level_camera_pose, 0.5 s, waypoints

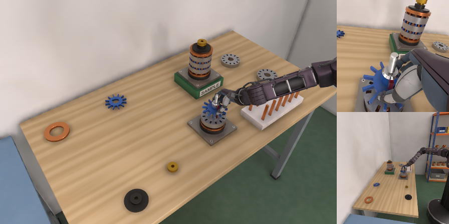R 184 771 774, -51 86 -6, -15 -2 99, 36, tips 14 6 105, 13 71 105, 5 38 52, -9 36 47, -18 35 43. Base. Camera 891, 0 72 69, 100 0 0
R546693444449586494485498599036t500500500i500500500m500500500r500500500l500500500 B500500500

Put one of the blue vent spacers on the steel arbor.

R546701444449586494485498599021t501531494i504469493m500500501l501499501
